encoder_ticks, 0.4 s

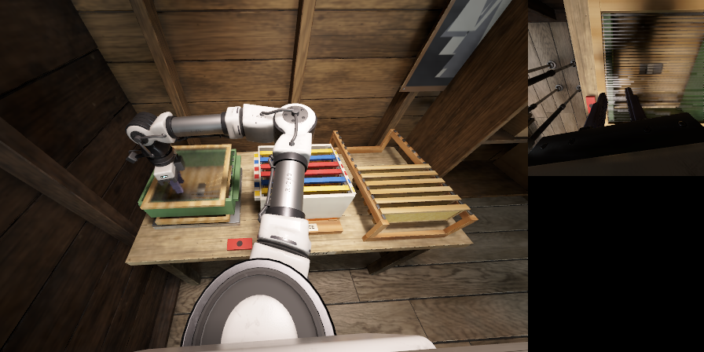R joints 20 102 -91 108 -78 86 -15, 635 266 256, 0 -1 -100, 98 21 0, 32. Torso joints 684. Base. Camera 248 -4 732, 65 -4 -76, -5 -100 0
2280,3212,1014,3275,1156,3026,1875,32,684,0,0,2048

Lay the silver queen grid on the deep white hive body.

2215,3188,1007,3178,1136,3038,1640,32,684,0,0,2048
